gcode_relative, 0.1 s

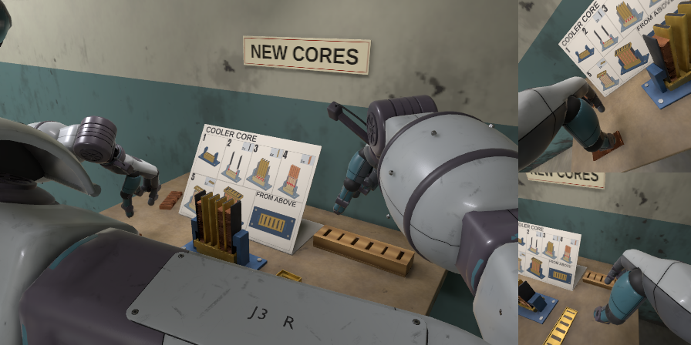R 657 -333 261, 0 43 -90, 100 0 0, 38, tips 21 18 153, 21 98 155, 9 54 92. L 587 232 117, -1 16 -99, -100 -7 0, 36, tips 21 -19 153, 22 -96 155, 9 -54 93. Base. Camera -35 -603 612, 76 53 -38, 57 -82 -1

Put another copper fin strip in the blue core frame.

T1 G91 G1 X0.0 Y0.0 Z0.0 A0.0 B0.0 C0.0 S37.7
T2 G91 G1 X-3.3 Y11.7 Z-16.1 A1.8 B0.2 C-0.1 S36.2
